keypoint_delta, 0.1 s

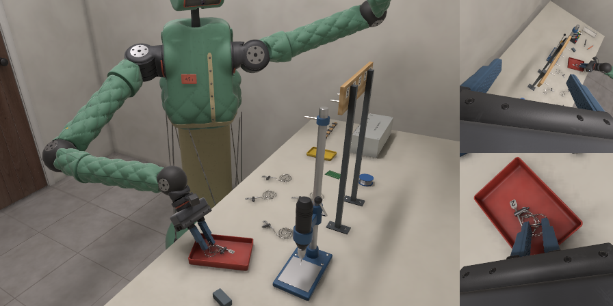R -93 722 843, 46 79 -41, -66 0 -75, 19. L 471 73 1159, -11 67 -73, -99 0 16, 110. Camera 754, -2 46 89, 100 4 0

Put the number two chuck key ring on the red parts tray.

R499506500497499497503499504 L501500500
